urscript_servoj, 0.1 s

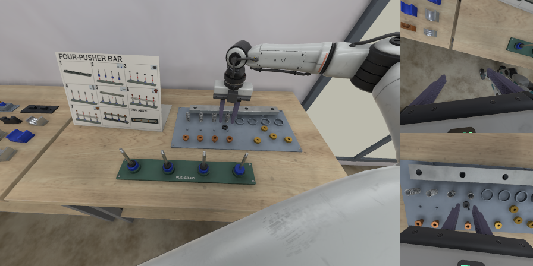R joints 95 48 -103 88 -86 81 -113, 512 -282 52, 0 0 -100, -46 -89 0, 38. L joints -12 118 22 97 118 -94 17, 392 442 257, 0 0 -100, 0 -100 0, 128. Torso joints 383. Base. Head -20 50. Camera 142 -26 480, 60 -22 -77, -34 -94 0
servoj([1.6627, 0.8309, -1.7936, 1.5436, -1.5069, 1.4216, -1.9641]) # right
rq_move(179) # right
servoj([-0.2158, 2.0588, 0.3911, 1.6946, 2.0626, -1.6441, 0.2912]) # left
rq_move(0) # left
set_torso([0.383])
set_base([0.000, 0.000, 0.0000])
set_head([-0.3494, 0.8714])

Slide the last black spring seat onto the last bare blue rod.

servoj([1.6487, 0.8369, -1.7922, 1.5444, -1.5119, 1.4048, -2.0295]) # right
servoj([-0.2162, 2.0598, 0.3915, 1.6946, 2.0631, -1.6439, 0.2916]) # left
set_base([0.000, 0.000, 0.0002])
set_head([-0.3474, 0.8711])
